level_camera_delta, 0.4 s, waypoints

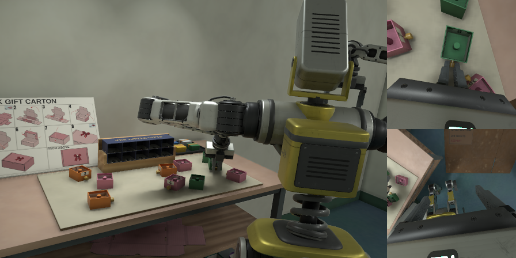R 561 148 1147, 0 100 0, 100 0 -7, 110. L 134 453 1236, -1 91 41, 100 0 2, 12. Base. Camera 490, 2 23 97, 100 -9 0

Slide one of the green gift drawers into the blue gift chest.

R500500500 L440450475500484500489 B500500500
